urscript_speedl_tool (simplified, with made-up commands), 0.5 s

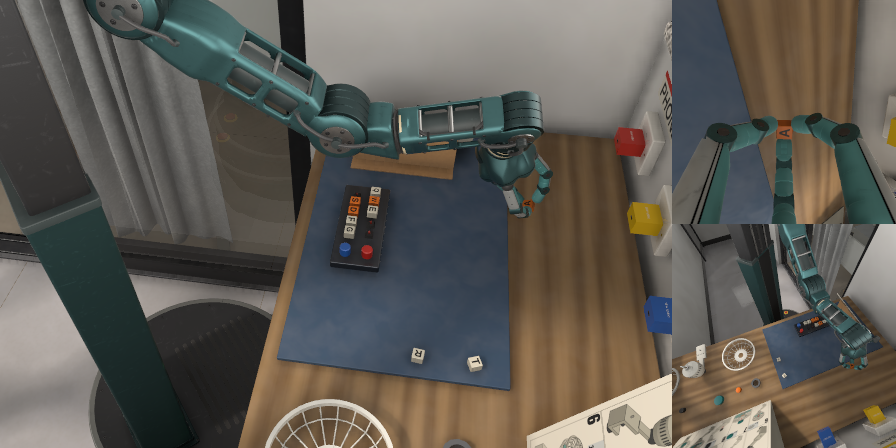R 328 861 812, 47 88 -2, 60 -33 -73, 18, tips 0 -17 153, 16 9 152, -14 8 152. Base. Camera 932, -1 75 66, 100 1 0

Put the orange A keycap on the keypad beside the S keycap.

speedl(in_tool([-0.018, 0.018, -0.015, -0.33, 0.07, -1.88]), a=5)
rq_move(250)
set_thumb([0.000, 0.001, -0.002])
set_index([-0.001, -0.003, -0.002])
set_middle([0.003, 0.000, -0.001])
set_base([0.000, 0.000, 0.000])
